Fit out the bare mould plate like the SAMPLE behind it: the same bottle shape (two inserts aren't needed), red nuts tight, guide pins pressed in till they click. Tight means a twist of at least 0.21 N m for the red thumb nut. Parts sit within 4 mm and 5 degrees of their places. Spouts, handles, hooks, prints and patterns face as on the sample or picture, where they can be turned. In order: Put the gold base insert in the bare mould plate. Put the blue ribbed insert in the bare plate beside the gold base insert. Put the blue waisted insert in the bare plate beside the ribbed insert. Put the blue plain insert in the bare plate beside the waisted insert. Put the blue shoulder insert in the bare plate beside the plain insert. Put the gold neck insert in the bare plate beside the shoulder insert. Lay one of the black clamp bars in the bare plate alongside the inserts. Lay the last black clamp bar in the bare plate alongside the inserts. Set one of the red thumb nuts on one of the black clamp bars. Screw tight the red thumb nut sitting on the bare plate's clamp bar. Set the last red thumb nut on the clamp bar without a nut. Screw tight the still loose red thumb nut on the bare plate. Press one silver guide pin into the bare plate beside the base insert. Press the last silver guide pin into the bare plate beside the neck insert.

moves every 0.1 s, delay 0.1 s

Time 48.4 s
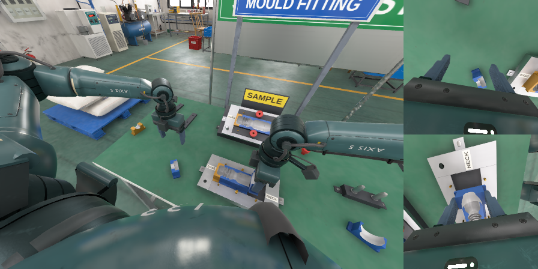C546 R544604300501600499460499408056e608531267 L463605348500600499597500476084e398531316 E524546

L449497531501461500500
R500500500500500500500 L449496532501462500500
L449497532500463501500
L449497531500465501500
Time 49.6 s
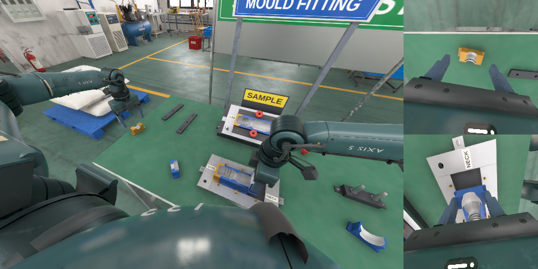C546 R544604299500600499460500409056e608531266 L414608376500600500560501580084e390535308 E524546

L501500500
hold
R503502501500501499500 L501505500500500500500
R507506501 L501511499500499499500
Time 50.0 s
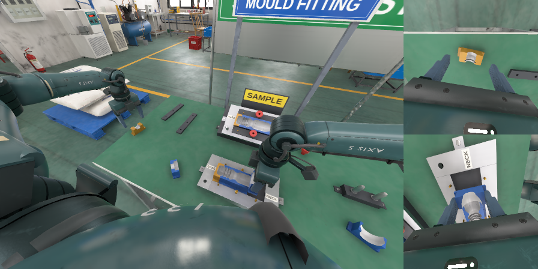C546 R545605300501600500459500409056e608531266 L415609377500600500560500580084e390535309 E524546

R507511501500501499500 L502517499500499499486
R503517501 L502520500500499500500
R499516501 L501519500
R498512500 L500515500
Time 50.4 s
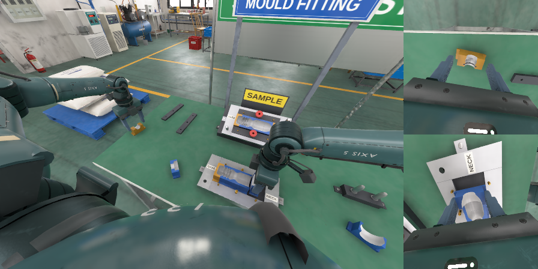C546 R546611300501600499458500409056e608534267 L415617376500600500559500581070e392536310 E524546

R499508500 L500508500500500500474
R498506501 L500503500
R498504501
hold
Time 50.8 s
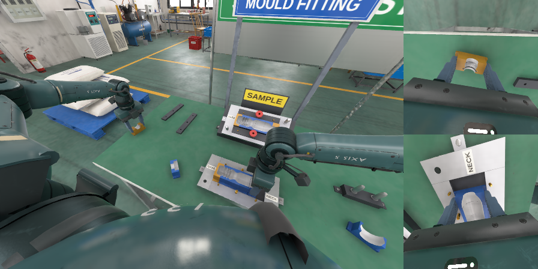C546 R546614300502600499458500409056e607536267 L415619376500600500559500581056e392537311 E524546

hold
hold
R500500500500500500511
hold
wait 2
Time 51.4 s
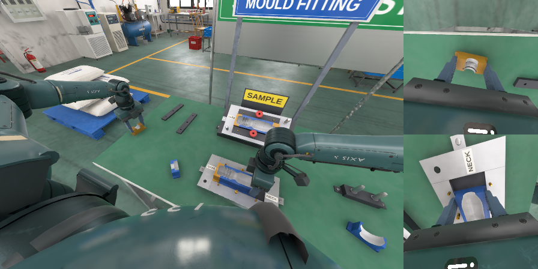C546 R546614300501600499458500409067e607536267 L415619376500600500559500581055e392537311 E524546

R500495500 L503497498500501500500
R500485500 L509491495500503500500
R508479506501499500500 L520487489500508500500
R524482515500497500500 L532489481500514500500
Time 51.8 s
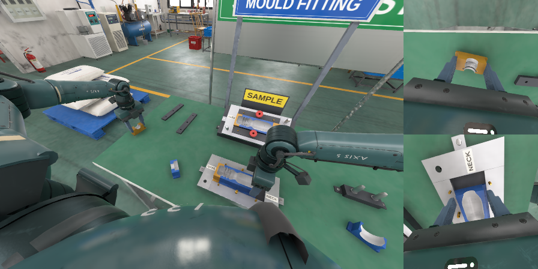C546 R546610300501600500459500409067e608533266 L418617375500600500561500579055e391536309 E524546

R539489524500494500488 L542491475500520500500
R547497530500490500500 L549492472500525500500e501494500
R551502532500488500500 L552493470500528500500e506493506
R552503532501487500500 L553493469499530499500
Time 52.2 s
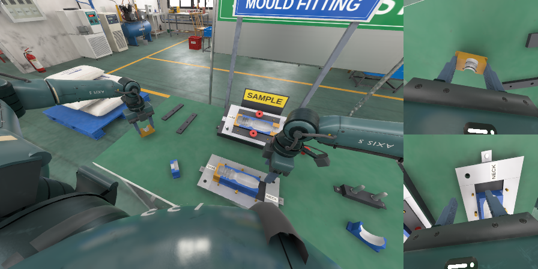C546 R563606311501600500469500405055e614533260 L437613364500600500583500555055e392534310 E524546

R552503532501486500500 L552493469499532499500
R552502533501485500500e501502499 L552492469500534500500
R552503533501485500500 L552493469500535500500
R552502533501486499500 L552493469499535500500
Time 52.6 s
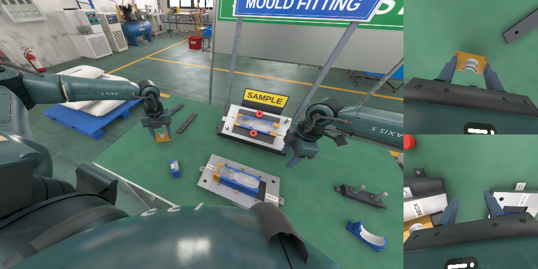C546 R586607325500600500489500401055e615535259 L460610350500600500600500509055e399532317 E524546

R550503531500488499500 L552493469499536500500
R546502530500489499500 L552493469500536499500e536490522
R538502525501491499500 L552493469500537499500e542490522
R528501518501494499500 L552492470499537500500e546491521
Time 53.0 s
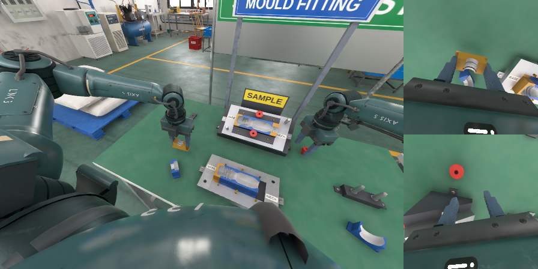C546 R607608337500600499506499400055e609539265 L482607337500600500590500456055e414528326 E524546

R516501511 L552492469499537500500e550491518
R506501505 L552493469500536500500
L551492469500535500500
L551492469499535499500
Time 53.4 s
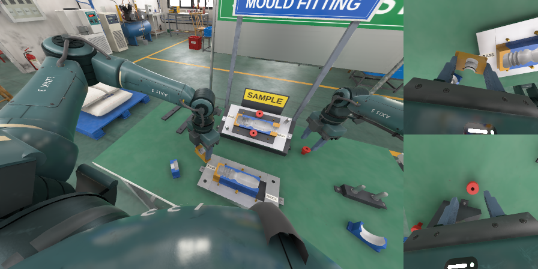C546 R613608341500600500510500400055e607540268 L505603324499600500553500415055e438525333 E524546

L552493469499534499500
R500500500500499500500 L552493469500533500500
L552492469500531500500e559498493
L551492469500529499500e555497489
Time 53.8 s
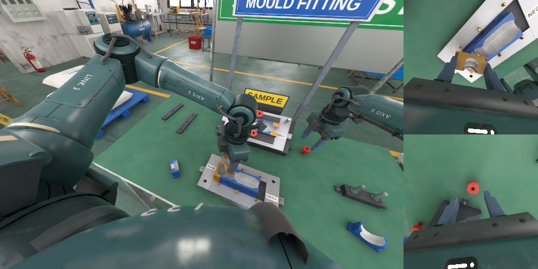C546 R613608341500600500511500401055e607540268 L527600311498600500505500400055e463525333 E524546

R499500500 L549496471500526499500
L544501473500523500500
L533508481500518500500
L517515491500512499500
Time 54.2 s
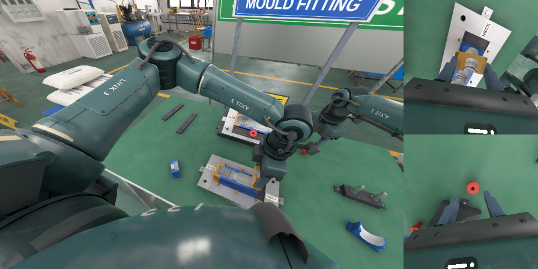C546 R613609341500600500511500401055e607540268 L547600299498600500467499405055e483527326 E524546

L505515497500507499500
L500508500
hold
hold
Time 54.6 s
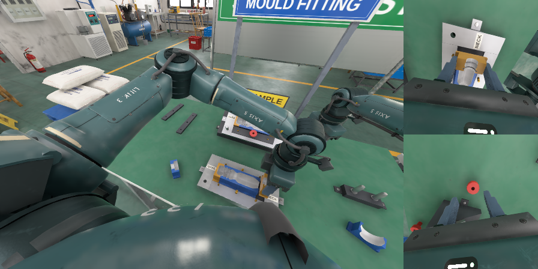C546 R613609341500600500511500401055e607540268 L550605297499600500459499409055e485530326 E524546

hold
L500500500
L500502501500499500500
L500503501
L500504501
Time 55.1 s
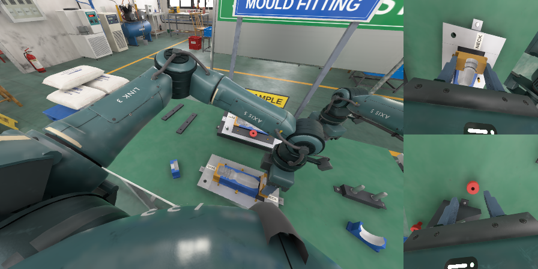C546 R613609341500600500511500401055e607540268 L550606297499600500460499408055e484530326 E524546

L500505500
L500505499
L500505500
L499505500
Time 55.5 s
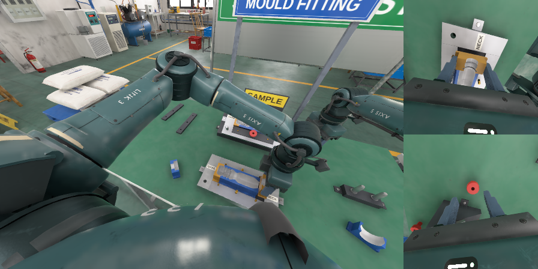C546 R613609341500600500511500401055e607540268 L550608297499600500460499408055e485532326 E524546

L499505500
L500504500
L500504500
L500505500
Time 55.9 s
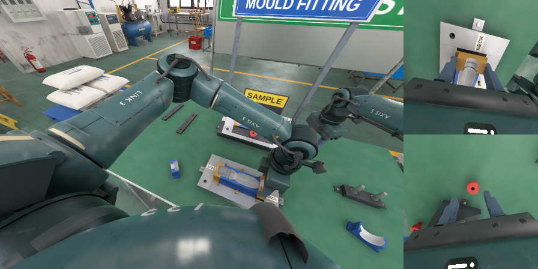C546 R613609341500600500511500401055e607540268 L550610297499600500460499408055e485533326 E524546

L500505500
L500505500
L500505500
L500504500
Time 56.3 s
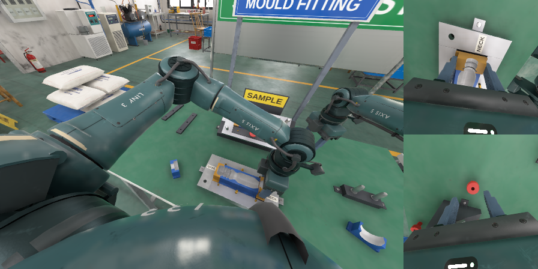C546 R613609341500600500511500401055e607540268 L550612297499600500460499408055e485534326 E524546

L500504500
L500505500
L500504500
hold
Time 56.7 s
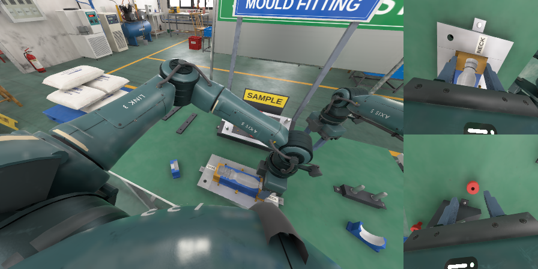C546 R613609341500600500511500401055e607540268 L550614297499600500460499408055e486535326 E524546

hold
L500500500500500500511
hold
hold
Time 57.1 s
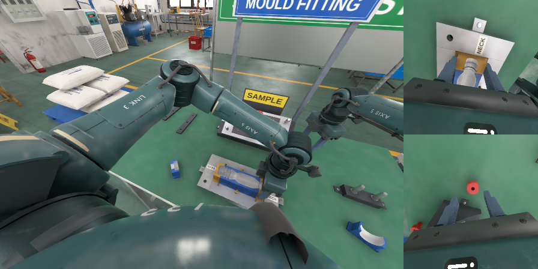C546 R613609341500600500511500401055e607540268 L550615297499600500460499408064e486535326 E524546

hold
L500499500
L500490500
L497481503500498499500
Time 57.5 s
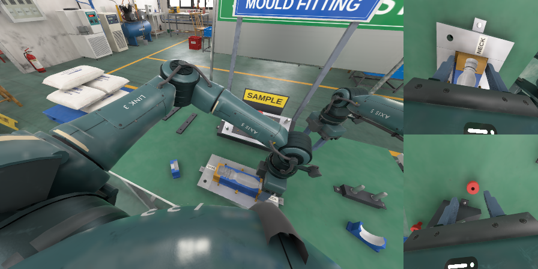C546 R613609341500600500511500401055e607540268 L550613297499600500460499408066e485534326 E524546

L487480515499486498500
L476486527499471497486
L468494535499460495500
L466500538500454494500
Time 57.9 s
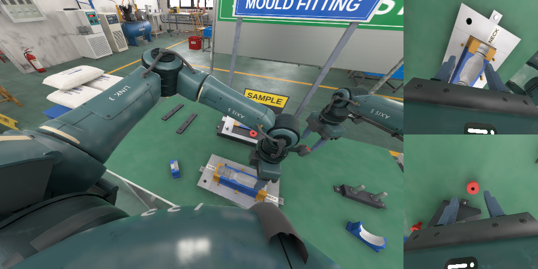C546 R613609341500600500511500401055e607540268 L541607307504600500497500400054e471530331 E524546

L467503538501451494500e455493509
L467503537502450495500e460494505
L465503539503450496500e458497504
L463503541503452496500e461498501
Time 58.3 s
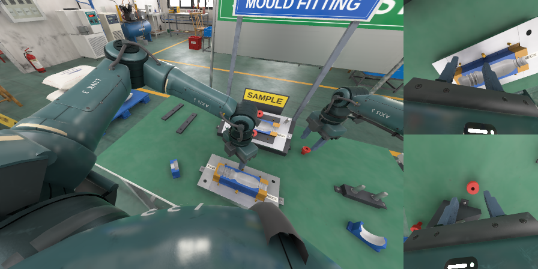C546 R613608341500600500511500401055e607540268 L526608324510599508565500424052e452528334 E524546

L460504543503461497500
L458504545503473498500
L457503546502486500500
L458503545
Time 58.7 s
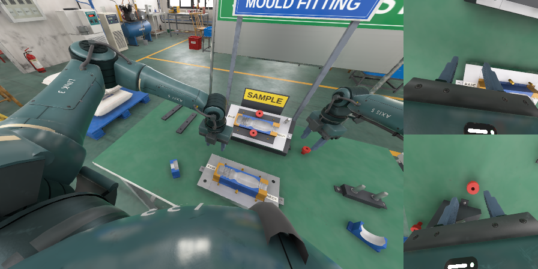C546 R613608341500600500511500401055e607540268 L508609343508598516591500458052e434529333 E524546

L458504544
L458504545500500500500e470502491
L458504545
L459503544
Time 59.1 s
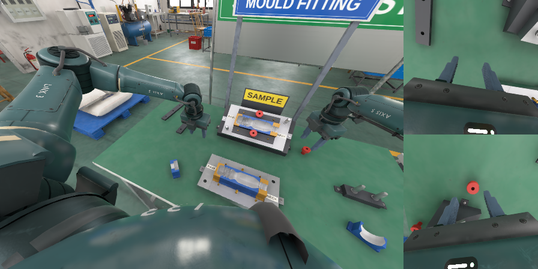C546 R613608341500600500511500401055e607540268 L490611362508598516591499458052e420531329 E524546

L460504541
L464503537
L473502528
L482501519
